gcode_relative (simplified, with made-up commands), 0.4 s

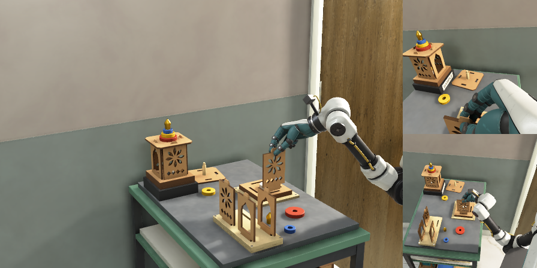R 519 -301 183, 64 20 -74, 34 -94 3, 1, tips 16 40 124, 23 55 126, 7 55 125, -10 38 59, -21 39 53. Base. Camera 919 1224 748, -10 -95 -31, -99 12 -2

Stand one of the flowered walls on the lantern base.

G91 G1 X0.6 Y-0.4 Z-9.1 A0.0 B0.0 C0.0 S0.0
